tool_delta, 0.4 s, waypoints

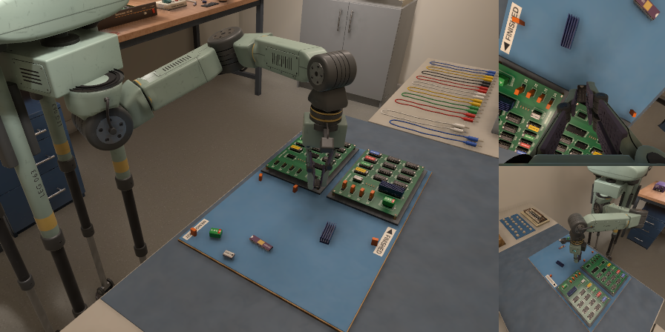R 155 506 696, 0 100 -1, -100 0 9, 15. Base. Camera 585, 0 56 83, 100 -1 0

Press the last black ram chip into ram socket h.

R383499502500499418485 B500500500
